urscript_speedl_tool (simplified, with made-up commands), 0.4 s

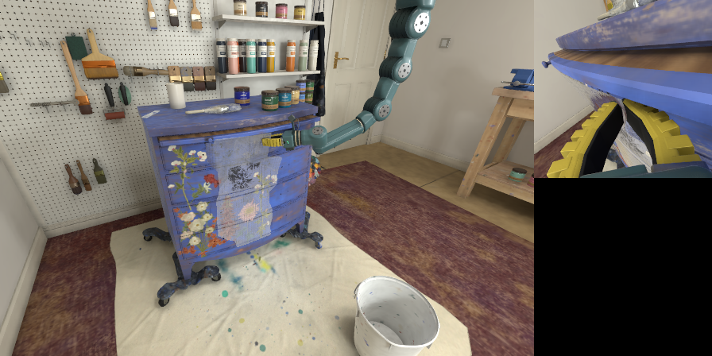R -12 360 1005, -97 17 20, 20 0 98, 0. Base. Camera 1119, 0 47 88, 100 -1 0

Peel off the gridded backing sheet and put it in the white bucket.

speedl(in_tool([-0.039, -0.082, -0.077, 0.06, -0.12, -0.02]), a=5)
rq_move(254)
set_base([0.000, 0.000, 0.000])
